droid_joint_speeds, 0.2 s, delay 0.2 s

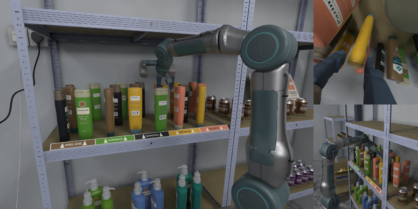R joints -23 -1 94 -31 51 46, 581 131 1222, 70 -13 -70, 18 98 0, 52. Torso joints 43. Base. Camera -294 428 1333, 93 -30 -22, -30 -95 1

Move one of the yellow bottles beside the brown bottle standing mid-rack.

[0.03, 0.02, -0.02, 0.05, 0.01, -0.06, 0.42, 0.000, 0.000, 0.000, 0.00]
